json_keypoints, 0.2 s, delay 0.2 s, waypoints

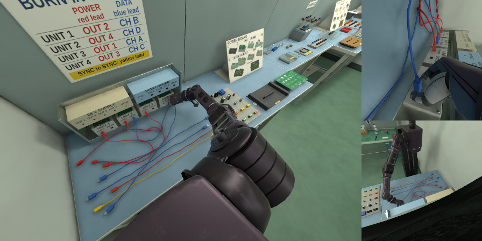R 550 -416 920, 73 -14 -67, 20 98 1, 13, tips 15 21 104, 13 57 105, 5 37 54, -8 36 48, -18 35 44. Base. Head -45 55. Camera 102 -54 1525, 40 -40 -82, -71 -71 0
{"arm": {"points": [462.5, -399.7, 1000.6, 546.6, -432.7, 919.8, 553.2, -400.0, 920.3], "thumb": [14.8, 21.3, 104.1], "index": [12.8, 57.3, 105.4], "middle": [5.2, 37.2, 53.5], "ring": [-8.4, 35.7, 47.7], "little": [-18.3, 34.6, 43.6]}, "base": [0.0, 0.0, 0.000], "head": [-0.784, 0.961]}

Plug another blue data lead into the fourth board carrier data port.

{"arm": {"points": [462.5, -400.3, 1000.9, 546.7, -432.7, 920.2, 553.2, -400.5, 920.7], "thumb": [13.3, 21.5, 104.1], "index": [13.2, 57.7, 104.9], "middle": [5.2, 36.2, 59.5], "ring": [-8.4, 33.7, 53.7], "little": [-18.3, 33.0, 46.9]}, "base": [0.3, -0.1, -0.001], "head": [-0.782, 0.961]}
